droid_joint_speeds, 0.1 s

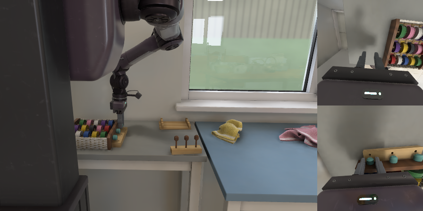R joints 77 11 -109 65 -66 -3 57, 517 -52 42, 0 0 -100, -100 1 0, 30. L joints 104 50 -126 105 -64 2 -37, 453 255 146, 0 0 -100, -1 -100 0, 24. Torso joints 798. Camera -468 -228 411, 96 0 -27, 0 -100 1

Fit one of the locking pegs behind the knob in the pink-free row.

[0.05, 0.12, 0.04, 0.20, -0.05, -0.04, 0.06, 0.68, 0.00, 0.00, 0.00, 0.00, 0.00, 0.00, 0.00, 0.78, 0.001]
